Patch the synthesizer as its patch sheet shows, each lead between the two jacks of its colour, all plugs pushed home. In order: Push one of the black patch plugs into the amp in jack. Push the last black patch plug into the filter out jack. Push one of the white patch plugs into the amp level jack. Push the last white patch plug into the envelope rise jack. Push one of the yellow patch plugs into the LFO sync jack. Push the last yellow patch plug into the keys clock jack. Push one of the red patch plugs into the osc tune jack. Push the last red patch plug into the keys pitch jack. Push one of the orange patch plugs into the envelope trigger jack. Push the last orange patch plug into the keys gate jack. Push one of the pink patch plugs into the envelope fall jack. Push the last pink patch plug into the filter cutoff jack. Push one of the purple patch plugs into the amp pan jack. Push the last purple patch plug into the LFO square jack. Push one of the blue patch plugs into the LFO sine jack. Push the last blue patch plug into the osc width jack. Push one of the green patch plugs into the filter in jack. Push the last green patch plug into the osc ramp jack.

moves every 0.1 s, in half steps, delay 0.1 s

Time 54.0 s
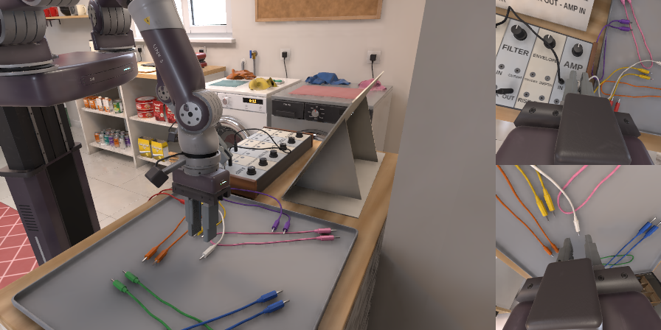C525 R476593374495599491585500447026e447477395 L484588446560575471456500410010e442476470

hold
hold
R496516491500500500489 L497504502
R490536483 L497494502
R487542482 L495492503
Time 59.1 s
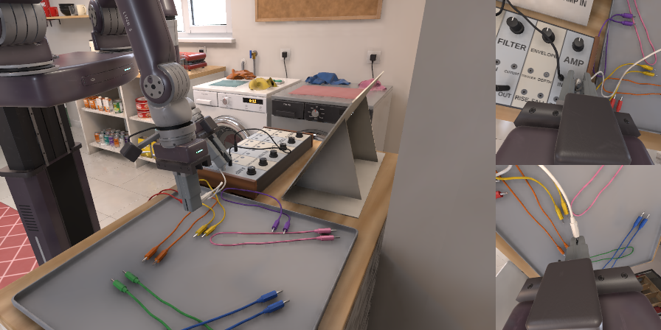C525 R471581384516598491579482442002e441461398 L481590447559576471456500410018e442478469

R474454622502472444500 L462452520500502500500
R478466624525472445500 L461450521500506500500
R479472618543478447500 L462450520501510502500
R481478607558488454500 L461450518501512502500
R481480597565494461500 L461450518500514500500
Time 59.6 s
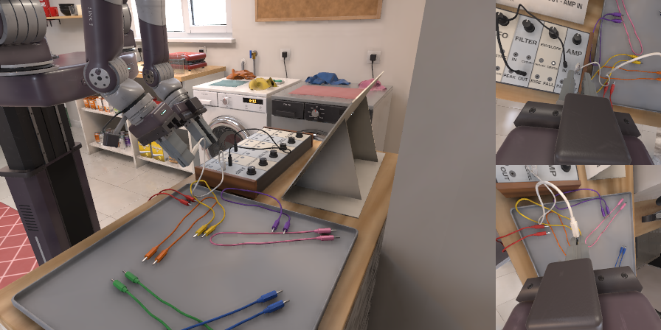C525 R466571411559580511573454449002e436455403 L472577452557576468451500413018e437465472

R481480587570498464500 L461448518500514500500
R482482584571498469500 L461448521501516502512
R481486583572496473500 L460448519501516502500
R481490583573494478500 L461448518500516500500
R481492583573488482500 L463448517500514500500
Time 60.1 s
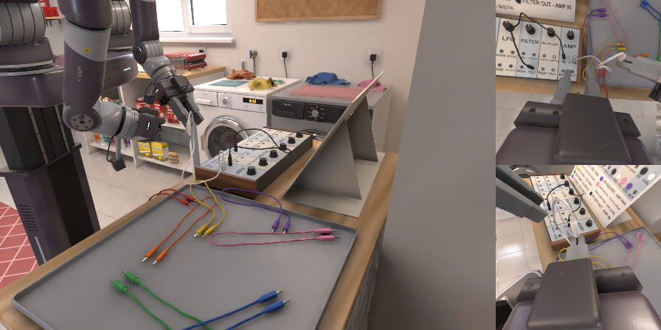C525 R462568433575543550563473427002e437476390 L462564456552576461440500420030e432452479

R478496582567482487500 L462448512500514500500
R480498571549482492500 L466450497500514500500
R484500553529484496500 L472456481500512500500
R491500531 L484474474
L496490474
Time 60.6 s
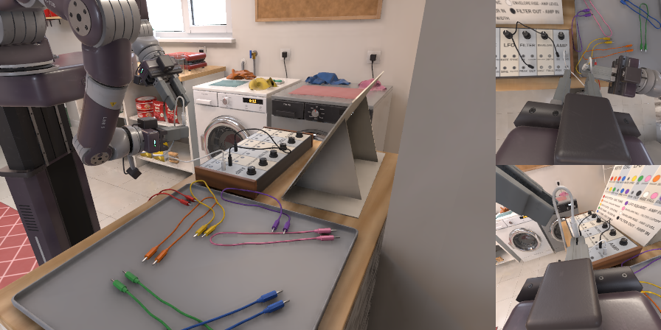C525 R458567450569511571572500430002e442499392 L454552455547576456432500427030e423439486

R498500501500498500500 L500498483
R498500501
hold
hold
hold
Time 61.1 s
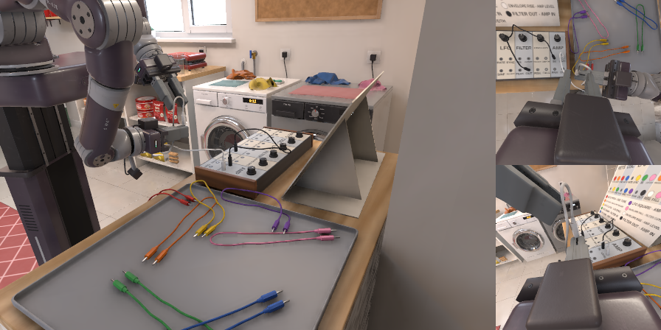C525 R458568450568511572573500431002e442500393 L454551452547576456431500427030e421438485

hold
R498498501
L498498504
hold
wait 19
L500502500500500500495
